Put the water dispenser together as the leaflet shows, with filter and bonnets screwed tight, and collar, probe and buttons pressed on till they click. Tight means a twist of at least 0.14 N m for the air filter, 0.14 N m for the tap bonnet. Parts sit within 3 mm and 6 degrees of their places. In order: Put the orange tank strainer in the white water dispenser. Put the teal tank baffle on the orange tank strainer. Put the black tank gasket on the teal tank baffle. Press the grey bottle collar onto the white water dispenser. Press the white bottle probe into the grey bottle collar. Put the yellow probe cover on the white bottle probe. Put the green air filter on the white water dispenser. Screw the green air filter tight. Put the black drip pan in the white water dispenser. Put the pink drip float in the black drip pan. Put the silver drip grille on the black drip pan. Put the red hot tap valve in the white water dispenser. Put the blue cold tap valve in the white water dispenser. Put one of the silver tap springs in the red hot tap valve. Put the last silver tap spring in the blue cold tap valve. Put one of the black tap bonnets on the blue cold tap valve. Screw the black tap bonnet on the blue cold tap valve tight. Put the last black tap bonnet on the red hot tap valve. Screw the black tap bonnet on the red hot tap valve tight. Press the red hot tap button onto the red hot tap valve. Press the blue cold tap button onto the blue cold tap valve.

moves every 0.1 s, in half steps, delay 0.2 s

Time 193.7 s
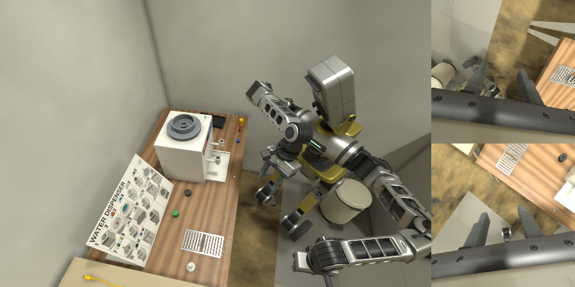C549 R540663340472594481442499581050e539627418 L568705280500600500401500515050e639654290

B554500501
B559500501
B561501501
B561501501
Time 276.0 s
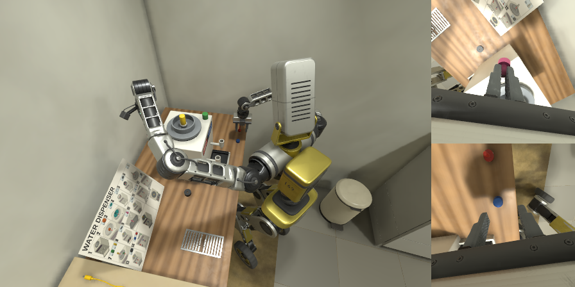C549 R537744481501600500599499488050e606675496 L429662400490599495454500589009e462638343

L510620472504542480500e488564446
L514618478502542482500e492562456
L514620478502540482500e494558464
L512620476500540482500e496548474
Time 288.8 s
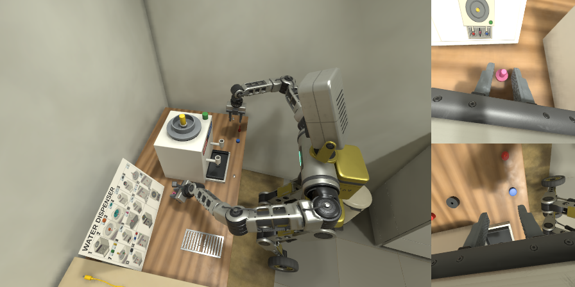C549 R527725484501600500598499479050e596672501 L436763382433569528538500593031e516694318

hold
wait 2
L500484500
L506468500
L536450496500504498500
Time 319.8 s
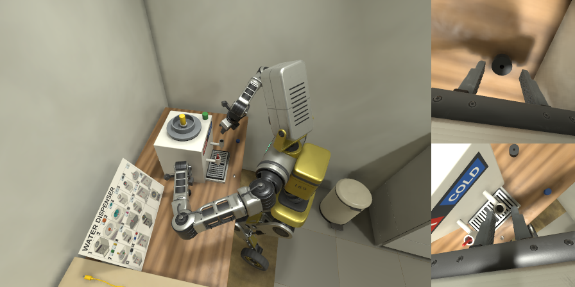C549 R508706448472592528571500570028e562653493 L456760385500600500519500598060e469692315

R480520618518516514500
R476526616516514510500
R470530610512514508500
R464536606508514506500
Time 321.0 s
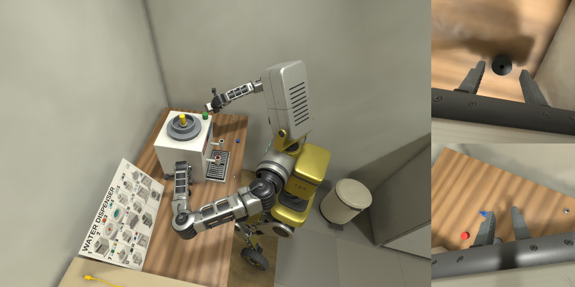C549 R485729515473579555589500545028e569670500 L456760385500600500519500598060e469692315

R426570484490506496500
R444552474492504496500
R466530478494502498500
R486514490
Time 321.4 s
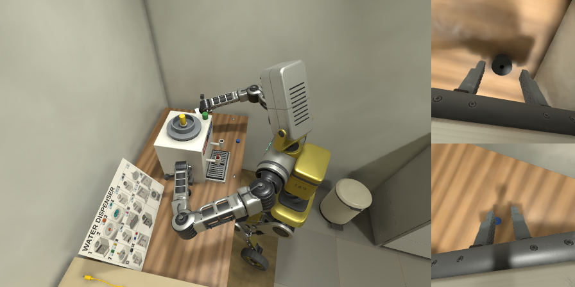C549 R469745518479584550592499539028e550680489 L456760385500600500519500598060e469692315

R496504496
hold
hold
hold
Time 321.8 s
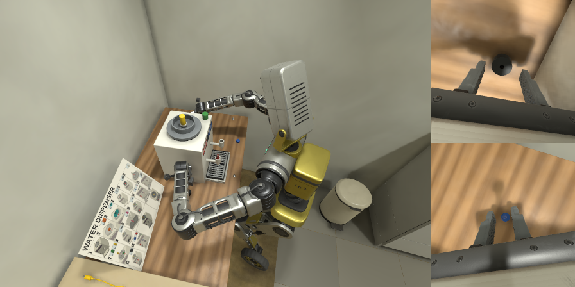C549 R465749515481585548592499538028e545683485 L456760385500600500519500598060e469692315

R496512500
R496526498500500502500
R496532498
R500530500
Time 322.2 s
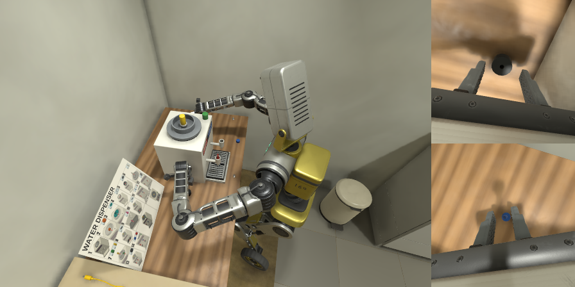C549 R464750515481585548592500538028e544684484 L456760385500600500519500598060e469692315

R500526500
R500520500
hold
R500502498
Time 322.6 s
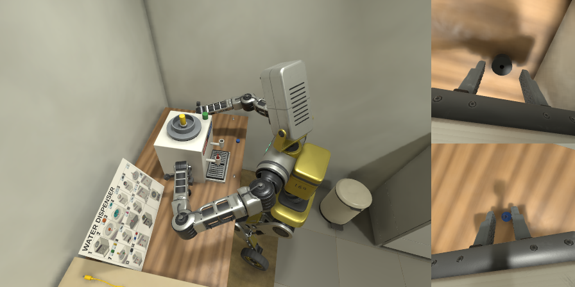C549 R464757515480585548592500538028e543688482 L456760385500600500519500598060e469692315

R500500500500500500472
hold
hold
hold
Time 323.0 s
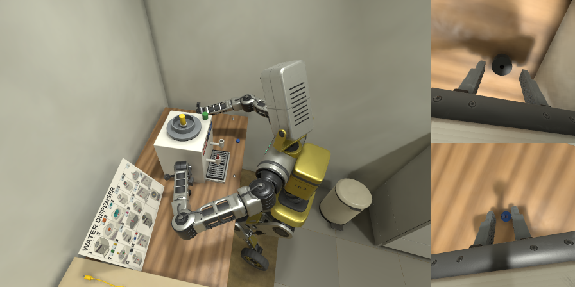C549 R464758515480585548592500538028e543688482 L456760385500600500519500598060e469692315

hold
hold
R500484498
R504466500500498500500
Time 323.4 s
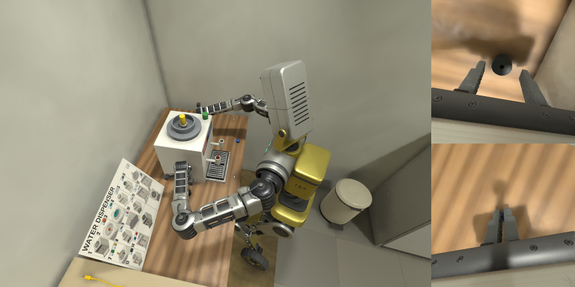C549 R464758515480585548592500538006e543688482 L456760385500600500519500598060e469692315

R524446512
R548432518498496498500
R566424498496494498500
R576424470496494498500
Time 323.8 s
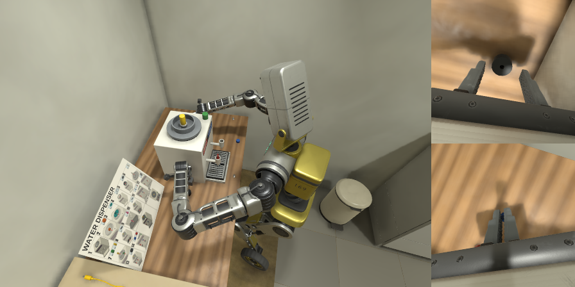C549 R467749516479585548592500539006e546684486 L456760385500600500519500598060e469692315

R580426452498496498500
R580428446498496498500
R578432440498496498500
R576434434498496498500
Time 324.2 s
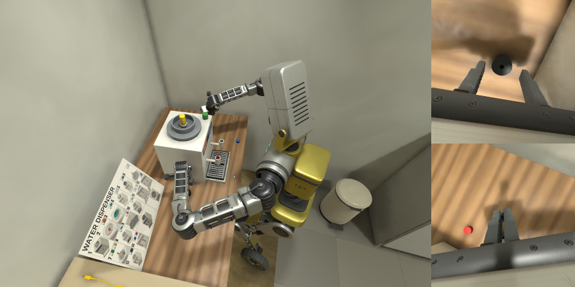C549 R484732509477586546590500544006e564672498 L456760385500600500519500598060e469692315

R574436430498496498500
R572438424498494498500e540464504
R566442420500494498500
R562446414500496498500
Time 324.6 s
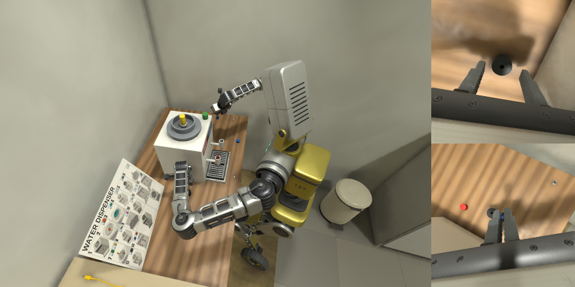C549 R501718494476587544588501547006e577665502 L456760385500600500519500598060e469692315

R556450406500496498500
R546458398502494500500
R526472392502494500500
R504490388500496500500e418460458
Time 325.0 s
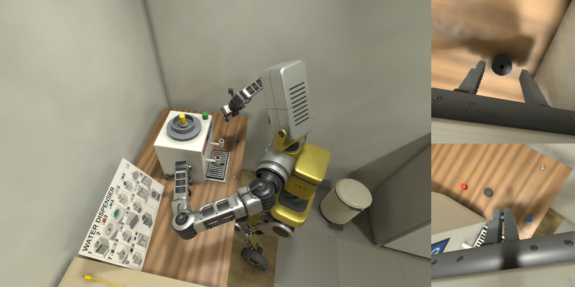C549 R514706475474586543586500551006e580658501 L456760385500600500519500598060e469692315

R474516394500496500500
R450536408502494500500
R444542434
R452536460500496502500
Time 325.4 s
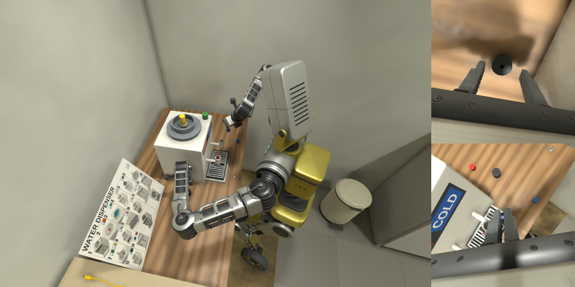C549 R512706451472586544584500554006e564650493 L456760384500600500519500598060e469692315

R472520482
R490506494
hold
R500500500
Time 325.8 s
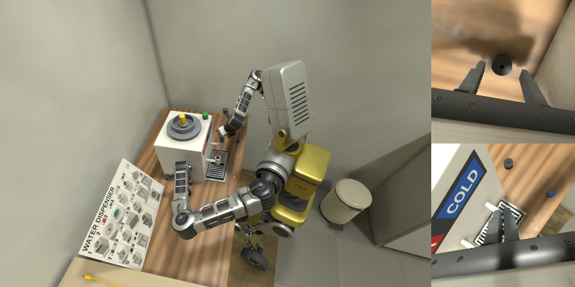C549 R504712444471585544583500556006e550653484 L456760385500600500519500598060e469692315

hold
R500502500
R498504500
R498508500
R500510500
R502512500
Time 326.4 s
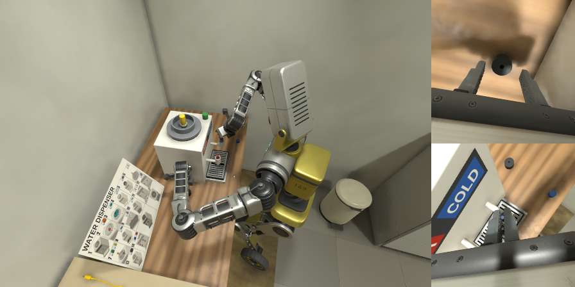C549 R503713444470585543583500556006e550653484 L456760385500600500519500598060e469692315

R500512500
R500510500
R500510500
R500512500
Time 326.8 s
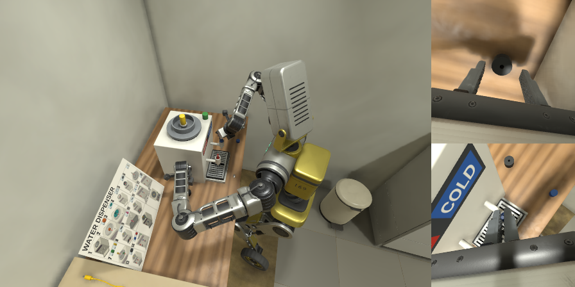C549 R504715444471585543583500556006e549655484 L456760385500600500519500598060e469692315

R500512500
R500510500
R500510500
R500512500
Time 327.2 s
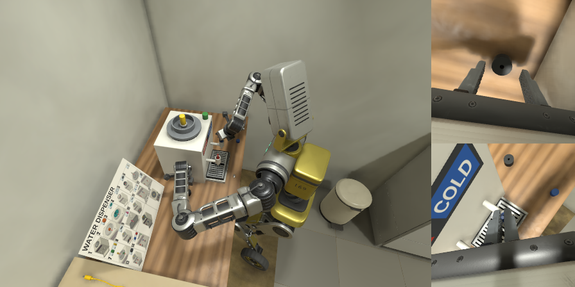C549 R504718444471585543583500556006e549656484 L456760385500600500519500598060e469692315

R500512500
R500510500
R500510500
R500510500
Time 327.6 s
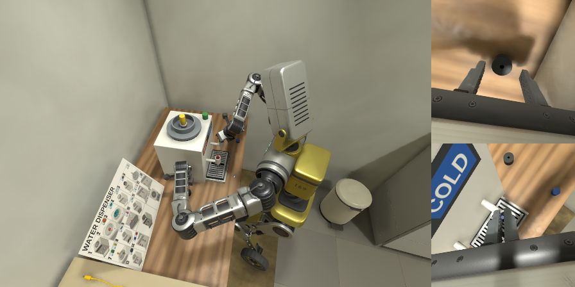C549 R504720444471585543583500556006e548657484 L456760385500600500519500598060e469692315

R500500500
hold
hold
hold
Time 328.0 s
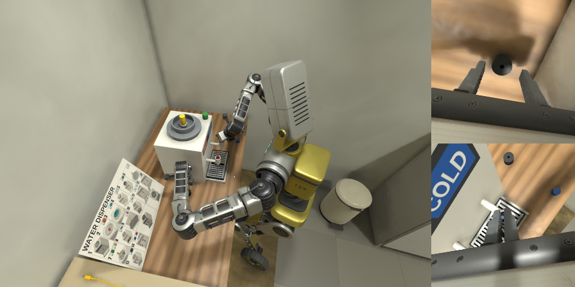C549 R504721444470585544583500556006e548658484 L456760385500600500519500598060e469692315

hold
hold
R500500500500500500514
R500500500500500500512
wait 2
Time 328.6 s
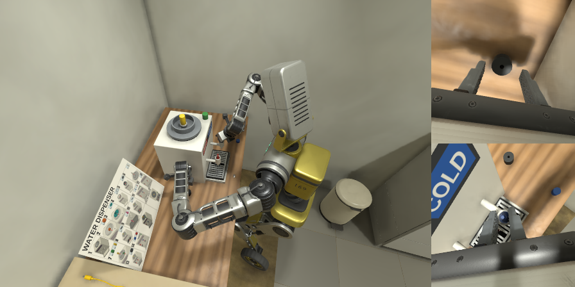C549 R504721444471585543583500556020e548658484 L456760385500600500519500598060e469692315

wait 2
R500496500
R500480500
R502468492498498498500
R518484466490492492500
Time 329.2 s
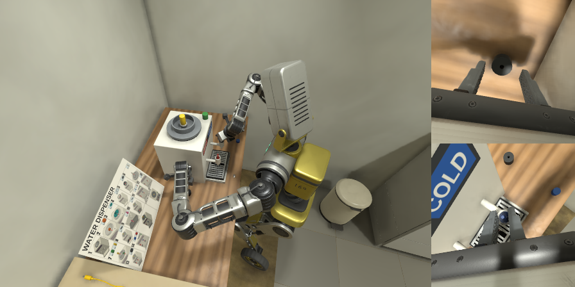C549 R504720444471585543583500556018e548658484 L456760385500600500519500598060e469692315

R532512440482486488519
R538554426478480482500
R540586424476476478500
R540600428476476478500
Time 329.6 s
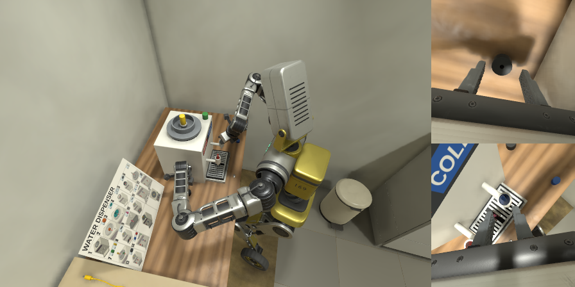C549 R508719434473591533578500562037e548657484 L456760385500600500519500598060e469692315

R540602432476478476500
R538606436476478474500
R534604444478478476500
R526586458484480480500
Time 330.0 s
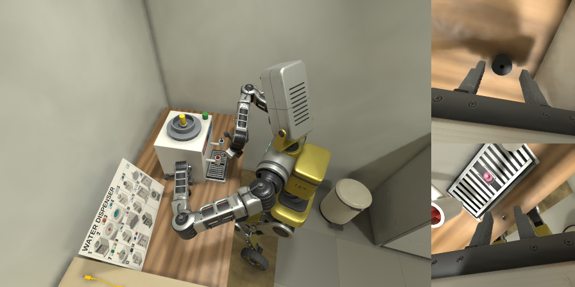C549 R517741419487598512566499575037e541671481 L456760385500600500519500598060e469692315

R516562472488486486500
R508532486
R504510498498498498500
hold
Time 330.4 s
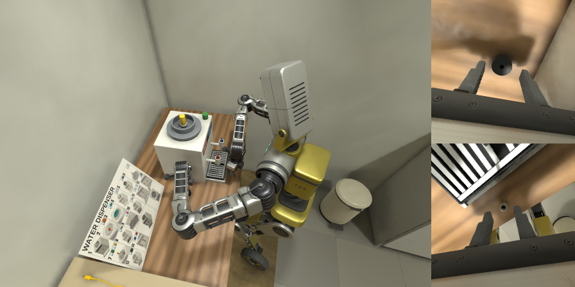C549 R522759410500600500556500583037e539686478 L456760385500600500519500598060e469692315

hold
hold
R498502500
R498516500
R500530500
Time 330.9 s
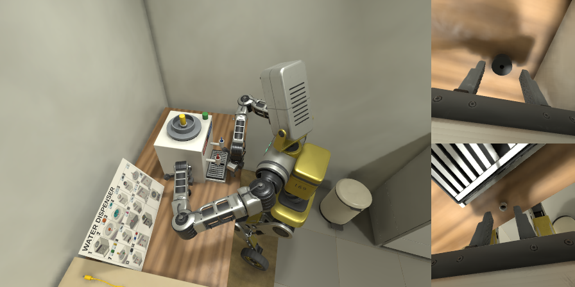C549 R522759410500600500555500583037e539687478 L456760385500600500519500598060e469692315

R500532500
R500524500
R500514500
hold
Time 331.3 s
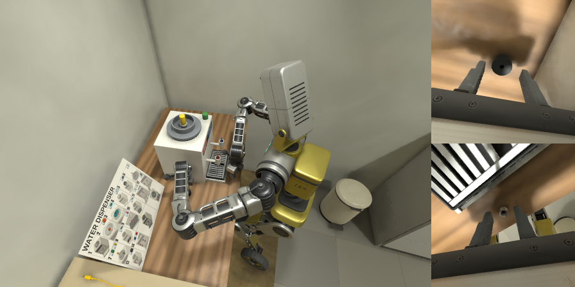C549 R522765410500600500555500583037e539690478 L456760385500600500519500598060e469692315

hold
R500500500500500500463
hold
hold
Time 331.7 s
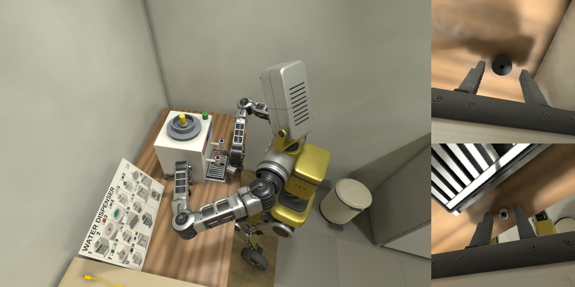C549 R522766410500600500555500583035e540691477 L456760385500600500519500598060e469692315

hold
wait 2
R502484500
R500464502
R492434504
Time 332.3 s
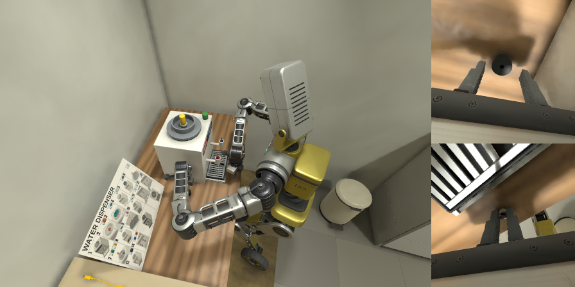C549 R522766410500600500555500583013e540691477 L456760385500600500519500598060e469692315

R484406506498500500500
R474394508
R466392506
R458392504e498432494
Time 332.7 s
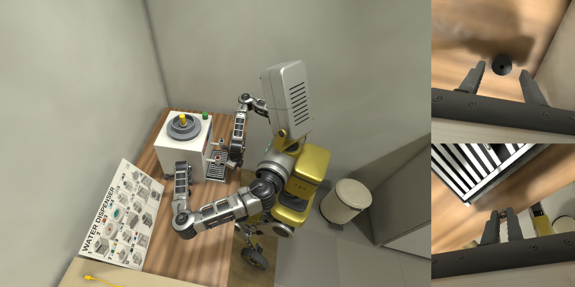C549 R521752411500600499555501583013e540683480 L456760385500600500519500598060e469692315

R452392504
R446396502
R442406502
R444436504
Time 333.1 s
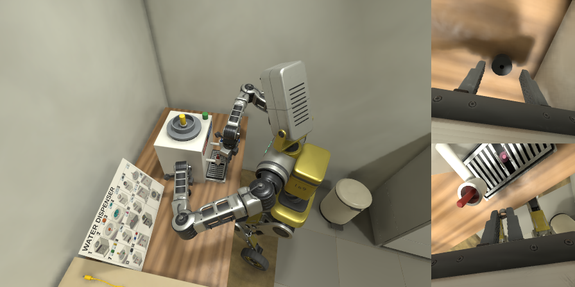C549 R512728413500600499555501583013e540668479 L456760385500600500519500598060e469692315

R452466506
R472488504
R490498502
hold
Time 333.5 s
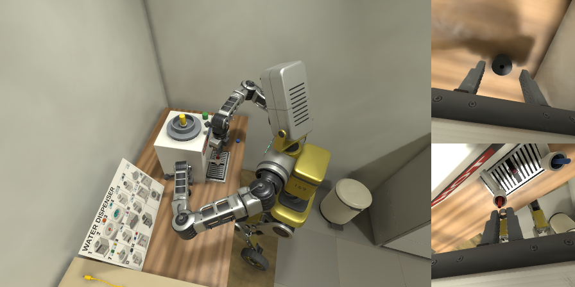C549 R500713413500600499555501583013e538662475 L456760385500600500519500598060e469692315

hold
hold
R500502498502500498500
R498504498
R498508498
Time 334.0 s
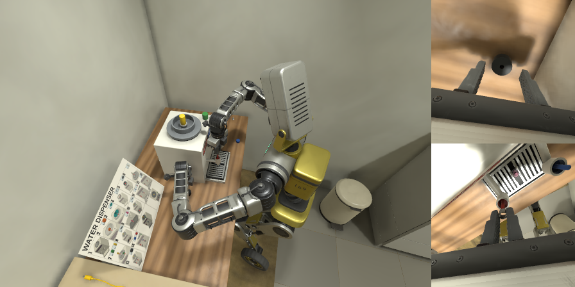C549 R499713413501600500555500583013e537662474 L456760385500600500519500598060e469692315

R500510500
R500510500
R500510500
R500512500
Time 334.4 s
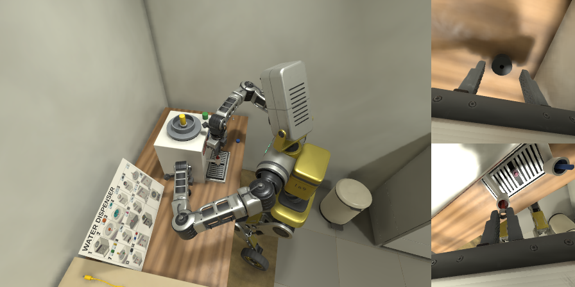C549 R498714413501600500555499583013e537662474 L456760385500600500519500598060e469692315

R500512500
R500512500
R500512500
R500512500
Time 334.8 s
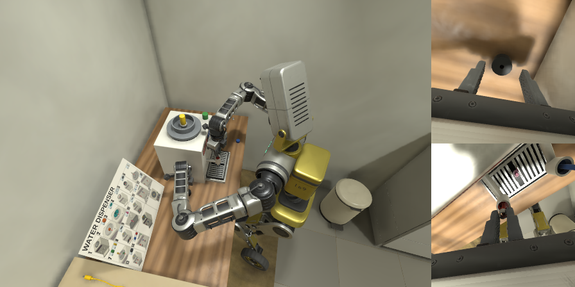C549 R498717413501600500555499583013e537664474 L456760385500600500519500598060e469692315

R500510500
R500510500
R500512500
R500512500
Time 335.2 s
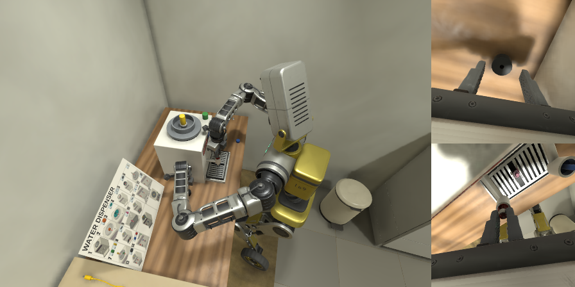C549 R498719413501600500555499583013e537665474 L456760385500600500519500598060e469692315

R500510500
R500510500
R500512500
R500512500
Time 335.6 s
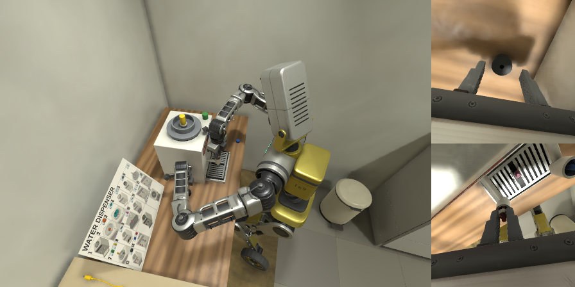C549 R498722413501600500555499583013e536666474 L456760385500600500519500598060e469692315

R500512500
R500510500
R500506500
R500506500500500498500
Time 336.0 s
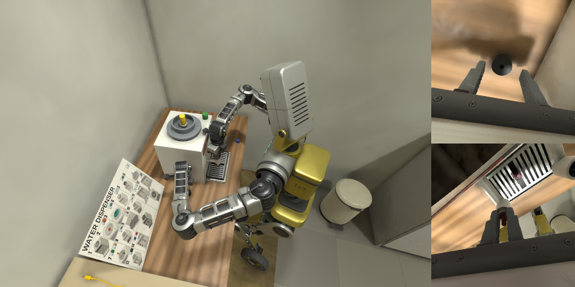C549 R498724413501600500555499583013e536668474 L456760385500600500519500598060e469692315

R500500500
R500500500500500500500
hold
hold
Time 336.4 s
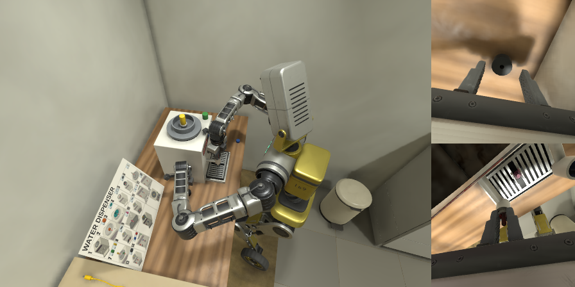C549 R498724413501600500555499583013e536668474 L456760385500600500519500598060e469692315

hold
hold
R500500500500500498514
R500500500500500498513
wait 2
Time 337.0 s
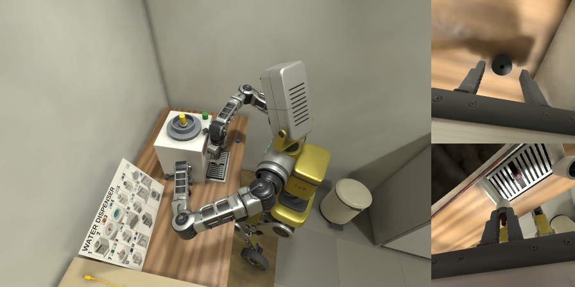C549 R498724413502600500555499583027e536668474 L456760385500600500519500598060e469692315

hold
hold
R500490500
R500472500
R514452512500508502500
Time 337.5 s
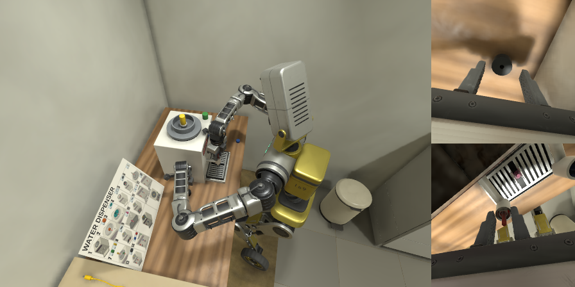C549 R498724413502600500555499583026e536668474 L456760385500600500519500598060e469692315

R540438532502520504500
R554448560502526504510
R556478590502528504500
R554506608504528502500
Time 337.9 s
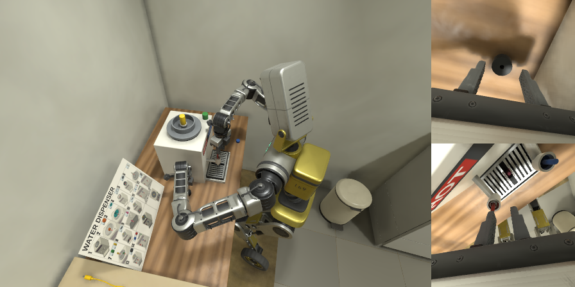C549 R504713418499600501563500578028e540662478 L456760385500600500519500598060e469692315

R550522614504526502500
R544530612504526502500e600518562
R540534614506526502500
R538536614506526502500
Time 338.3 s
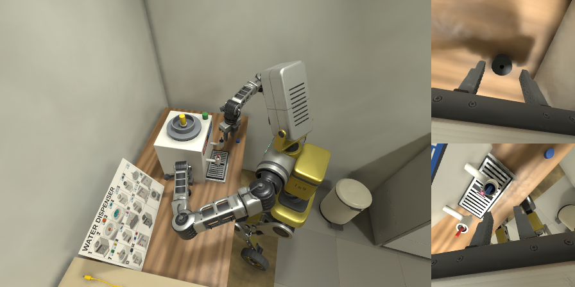C549 R515714441497600503578501563036e559663494 L456760385500600500519500598060e469692315

R536540612506526502500
R534544612508524502500
R530544612508524502500
R528546612508524502500
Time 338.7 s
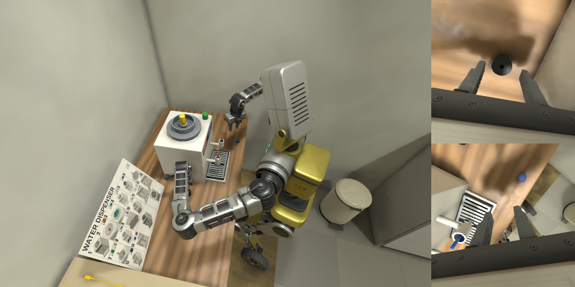C549 R524724470496600509590500544036e587671505 L456760385500600500519500598060e469692315

R526548612510524502500
R524550612510522502500e552512498
R520552612510522504500
R516554610510522504500
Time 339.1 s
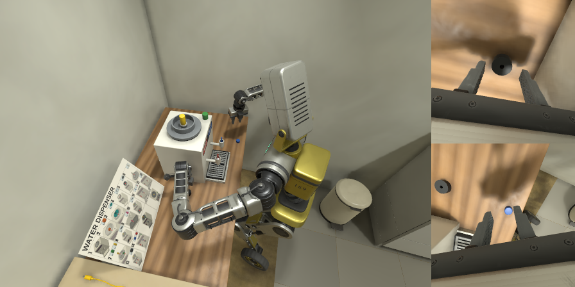C549 R530733491497599515596499529036e599675506 L456760385500600500519500598060e469692315

R512558610510522502500
R504560608512520502500
R496562606512520502500
R488558592510518500500
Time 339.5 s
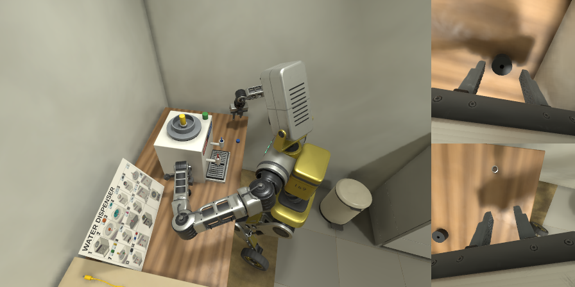C549 R533746516498597522599499513036e605678505 L456760385500600500519500598060e469692315

R480550568508514500500
R480532540506508502500
R486514514
hold
